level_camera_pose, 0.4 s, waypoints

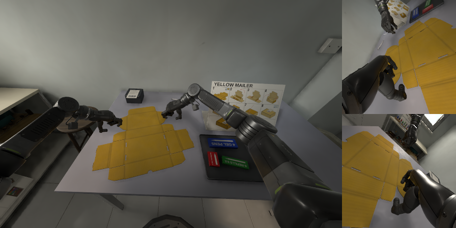R 16 488 493, -11 99 0, -99 -11 -5, 30, tips 16 16 107, 16 78 108, 6 44 75, -10 40 66, -22 39 60. L -302 488 408, 10 99 4, -89 11 -45, 31, tips 16 -15 108, 16 -78 108, 6 -44 74, -10 -40 66, -22 -39 59. Base. Head -15 36. Camera 561, 2 67 74, 100 -3 0
R504622373489599500401489495030t500500500i500500500m500500500r500500500l500500500 L424622352510599504411511455031t500500500i500500500m500500500r500500500l500500500 B500500500 E500500

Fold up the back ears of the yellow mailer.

R504631373489599500401489495029t500502500 L424631352509600504411510455030t500499499i500500499
